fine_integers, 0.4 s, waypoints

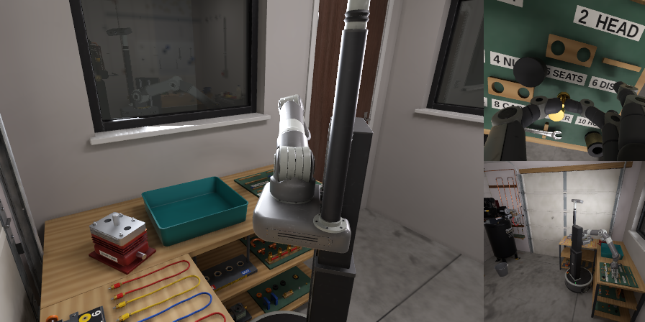R 66 -702 58, 0 0 -100, -52 -85 0, 2, tips 0 -16 157, 30 97 175, 0 10 159, -30 97 175. Base. Camera 9 858 753, 24 -90 -35, -97 -25 0
6627,-70153,5819,30225,-8532,19,227,0,-1583,15711,3034,9709,17525,0,973,15893,-3034,9708,17527,0,0,0

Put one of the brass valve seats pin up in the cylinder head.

12721,-63320,8898,30241,-8516,-12,0,0,-1197,15514,3034,9468,17608,0,387,15578,-3034,9466,17611,-3,0,1
